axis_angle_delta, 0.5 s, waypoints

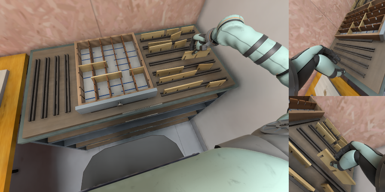R 504 -386 143, 0 0 -100, 100 5 0, 1, tips 13 31 104, 16 44 105, 4 44 105. L 403 389 228, 0 0 -100, -90 43 0, 25, tips 13 -20 104, 18 -58 105, 3 -58 105. Base. Camera 123 -20 587, 42 -15 -89, -27 -96 3

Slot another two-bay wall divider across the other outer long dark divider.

right position: -3.0 16.4 2.0; rotation: -0.17 -0.96 0.23 1.5; gripper: 0.0; thumb: 0.2 1.7 -0.6; index: 0.0 -1.0 -0.5; middle: 0.0 -0.6 -0.4
left position: 0.0 0.1 0.0; gripper: 2.6; thumb: 0.0 0.0 0.0; index: 0.0 0.0 0.0; middle: 0.0 0.0 0.0
base: 0.0 0.0 0.0
